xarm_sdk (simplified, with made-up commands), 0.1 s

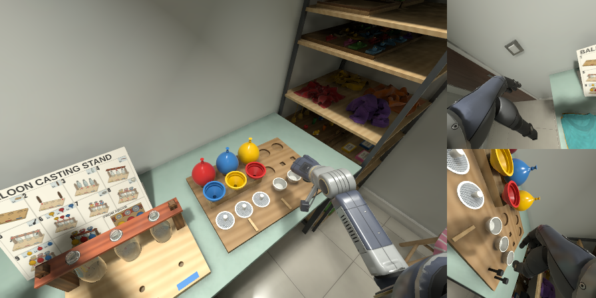R 532 -377 953, 34 -52 -79, 84 54 0, 19, tips 15 23 124, 15 70 125, 6 44 74, -10 40 66, -21 39 60. L 161 683 1245, 0 -1 -100, -60 -80 0, 96, tips 15 12 123, 21 -106 124, 4 -106 125, -13 -107 122, -28 -104 102. Base. Camera 113 -10 1547, 71 -9 -70, -13 -99 0
right.set_servo_cartesian([532.5, -376.8, 952.9, -180.0, 38.2, 122.9])
right.set_gripper_position(164)
right.move_thumb(14.7, 23.2, 124.2)
right.move_index(15.1, 69.9, 125.4)
right.move_middle(6.4, 43.5, 74.3)
right.move_ring(-10.0, 40.3, 66.0)
right.move_little(-21.5, 39.4, 59.7)
left.set_servo_cartesian([161.3, 683.3, 1244.7, 179.7, -0.2, -36.9])
left.set_gripper_position(850)
left.move_thumb(15.1, 12.0, 123.1)
left.move_index(21.1, -105.7, 124.2)
left.move_middle(4.0, -106.2, 125.3)
left.move_ring(-12.5, -106.9, 121.5)
left.move_little(-28.1, -104.4, 102.2)
base.move(0.0, 0.0, 0.0)

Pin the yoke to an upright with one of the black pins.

right.set_servo_cartesian([542.8, -422.0, 932.8, -180.4, 42.3, 123.1])
right.set_gripper_position(167)
right.move_thumb(14.5, 22.9, 124.3)
right.move_index(14.8, 70.1, 125.4)
right.move_middle(6.5, 43.5, 73.5)
right.move_ring(-10.0, 40.2, 66.0)
right.move_little(-21.3, 39.4, 59.8)
left.set_servo_cartesian([161.4, 683.3, 1244.7, 179.7, -0.1, -36.9])
